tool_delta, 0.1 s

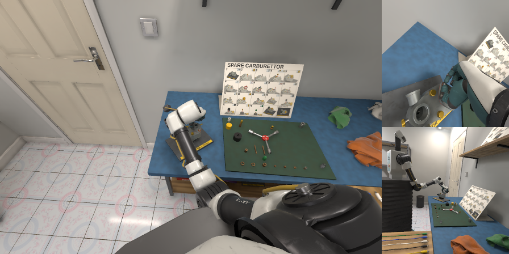R 15 597 534, 2 100 5, 26 -5 96, 0, tips 18 35 106, 19 56 108, 7 43 73, -10 40 65, -21 39 58. Base. Head -26 49. Camera 694, 0 76 65, 100 0 0

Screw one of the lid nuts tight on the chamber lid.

R500500500t504525482i506477481m500500497r500500497l501500498 B500500500 E501500
